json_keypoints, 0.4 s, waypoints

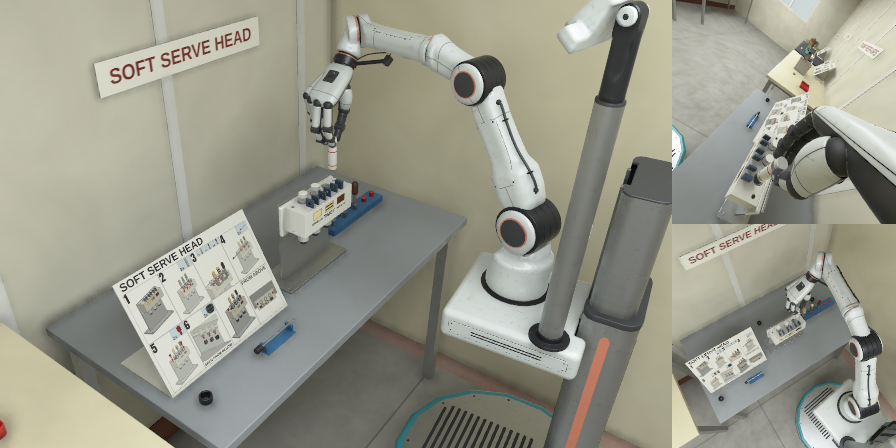R 630 -65 418, -1 0 -100, 14 99 0, 15, tips 21 49 176, 34 86 178, 9 85 178, -14 61 79, -31 60 72. Base. Camera -151 1302 1128, 41 -74 -53, -87 -50 1
{"arm": {"points": [631.9, -65.3, 537.6, 628.0, -82.3, 417.6, 632.7, -47.9, 417.6], "thumb": [21.0, 49.5, 176.2], "index": [34.0, 85.7, 178.0], "middle": [9.1, 85.3, 177.5], "ring": [-14.0, 61.2, 79.2], "little": [-31.2, 59.9, 71.8]}, "base": [0.0, 0.0, 0.000]}

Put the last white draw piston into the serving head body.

{"arm": {"points": [646.8, -54.7, 514.0, 646.3, -64.0, 394.0, 648.4, -43.8, 394.1], "thumb": [23.0, 71.2, 169.1], "index": [31.6, 73.6, 173.9], "middle": [8.7, 75.1, 172.9], "ring": [-14.2, 60.8, 79.3], "little": [-30.4, 59.5, 72.3]}, "base": [0.1, 0.0, 0.000]}
